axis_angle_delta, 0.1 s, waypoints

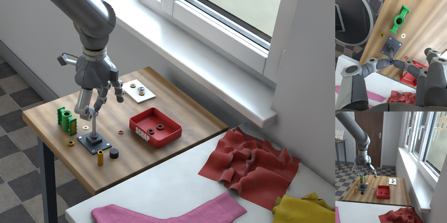R 513 -117 114, 0 0 -100, 100 3 0, 13, tips 0 -21 158, 30 96 176, 0 16 160, -30 94 176. Base. Camera -487 -713 1007, 74 29 -60, 42 -91 8

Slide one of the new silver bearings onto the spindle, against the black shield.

position: 0.0 0.0 -2.5; rotation: 0.46 -0.23 0.86 0.6; gripper: 0.0; thumb: 0.0 0.6 -0.3; index: 0.0 0.0 0.0; middle: 0.0 -0.8 -0.4; ring: 0.0 0.0 0.0
base: 0.0 0.0 0.0
